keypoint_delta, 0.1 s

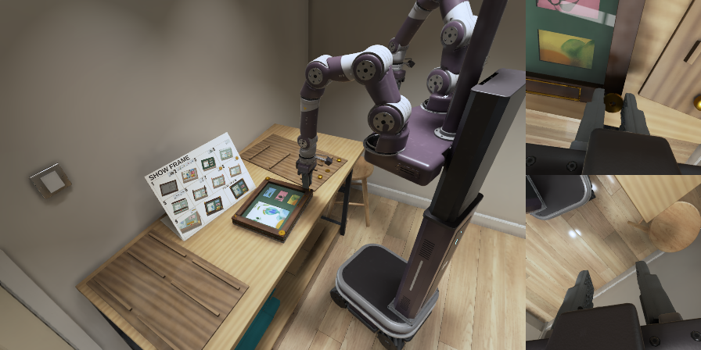R 546 553 1286, -1 100 0, -48 -1 87, 50. L 123 792 969, 0 100 0, 49 0 87, 22. Base. Camera 870, -6 60 80, 100 9 0

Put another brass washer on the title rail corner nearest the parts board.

R500500500 L504503497496501495502501505 B500500500
